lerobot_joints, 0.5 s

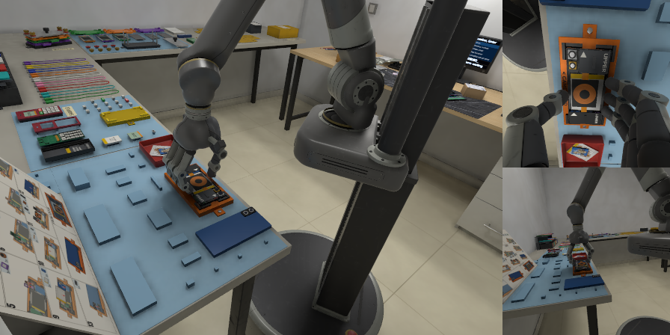R joints -32 22 10 126 -17 38 -22, 377 285 47, 0 0 -100, 50 86 1, 64, tips 0 -44 176, 30 41 178, 0 43 178, -30 42 178. Torso joints 702. Base. Camera 47 863 534, 25 -79 -56, -92 -37 10
{"j1.pos": -32.5, "j2.pos": 21.7, "j3.pos": 10.5, "j4.pos": 125.6, "j5.pos": -16.7, "j6.pos": 38.3, "j7.pos": -21.5, "grip.pos": 42, "thumb_x.pos": 0.0, "thumb_y.pos": -44.2, "thumb_z.pos": 175.7, "index_x.pos": 30.3, "index_y.pos": 41.3, "index_z.pos": 177.7, "middle_x.pos": 0.0, "middle_y.pos": 42.6, "middle_z.pos": 177.9, "ring_x.pos": -30.3, "ring_y.pos": 41.5, "ring_z.pos": 177.7, "t1.pos": 702.5, "forward.pos": 0.0, "left.pos": 0.0, "turn_left.pos": 0.0}

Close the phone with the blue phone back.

{"j1.pos": -32.5, "j2.pos": 18.2, "j3.pos": 12.8, "j4.pos": 126.2, "j5.pos": -17.4, "j6.pos": 41.2, "j7.pos": -26.1, "grip.pos": 40, "thumb_x.pos": 0.0, "thumb_y.pos": -43.9, "thumb_z.pos": 175.6, "index_x.pos": 30.3, "index_y.pos": 41.2, "index_z.pos": 177.7, "middle_x.pos": 0.0, "middle_y.pos": 40.9, "middle_z.pos": 177.9, "ring_x.pos": -30.3, "ring_y.pos": 41.2, "ring_z.pos": 177.8, "t1.pos": 702.7, "forward.pos": 0.0, "left.pos": 0.0, "turn_left.pos": 0.0}
